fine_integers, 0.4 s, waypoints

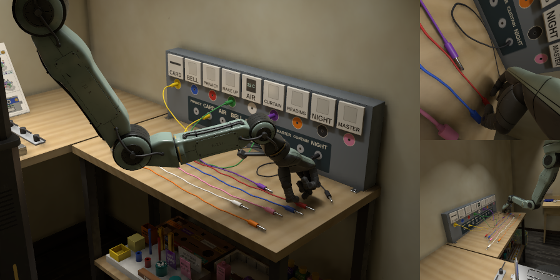R 630 -352 818, -7 -44 -89, 99 10 -12, 12, tips 22 34 129, 23 78 131, 8 52 89, -14 49 80. Camera -502 -1263 1620, 60 70 -39, 76 -66 0
62995,-35173,81757,18754,21259,-5675,1214,2169,3407,12869,2317,7830,13067,810,5232,8916,-1355,4858,7991

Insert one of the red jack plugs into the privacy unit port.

63808,-35053,80656,18740,21118,-5343,1224,2248,3439,12926,2356,7836,13058,809,5238,8932,-1353,4857,8001
